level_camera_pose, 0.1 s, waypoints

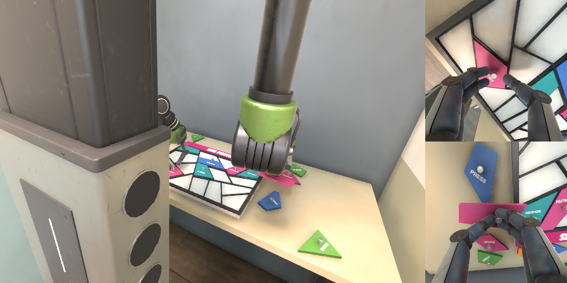R 260 386 659, 0 100 1, -86 0 52, 0, tips 0 -9 146, 12 7 147, -12 9 147. L -117 409 711, -2 100 -2, 86 3 50, 22, tips 0 21 145, 12 -19 146, -12 -19 146. Base. Camera 1267, 3 40 92, 100 -8 0
R565596415500600501414500552000t500500500i500500500m500500500 L471602428498600498586503550022t500500500i500500500m500500500 B500500500

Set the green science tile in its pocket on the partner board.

R544597408500600502404500473000t500504499i500498499m500496499 L469598448498600499577502564021t500499500
